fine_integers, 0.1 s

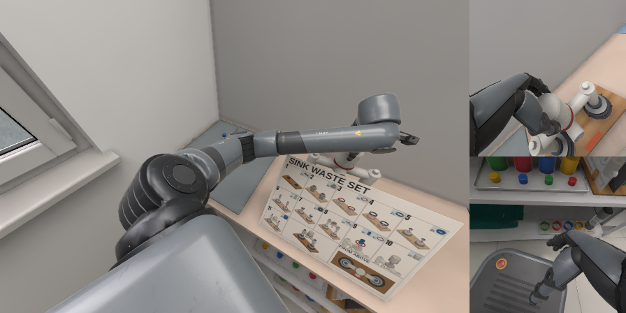R 190 -65 478, -37 37 -85, 90 -9 -43, 96, tips 17 -13 122, 29 106 123, 6 107 125, -18 107 121. L 680 141 1076, 0 0 -100, -98 -20 0, 60, tips 17 -9 124, 27 -85 125, 6 -87 124, -13 -40 65. Base. Head 54 46. Camera 97 65 1465, 41 56 -72, 81 -59 0
18998,-6503,47803,-19839,-16638,604,9600,1690,-1274,12193,2906,10604,12346,560,10707,12459,-1798,10689,12105,67990,14101,107601,-24382,19806,-91,6030,1718,-945,12376,2707,-8530,12454,560,-8720,12437,-1315,-4024,6457,0,0,0,9429,7998

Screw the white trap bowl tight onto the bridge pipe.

19008,-6481,47796,-19843,-16639,609,9600,1682,-1266,12195,2905,10594,12350,560,10697,12462,-1797,10676,12109,67889,14292,107280,-19202,24820,-30,4530,1823,-3386,12026,2607,-7185,12357,560,-7256,12248,-1315,-4024,6167,-1,0,2,9404,7990
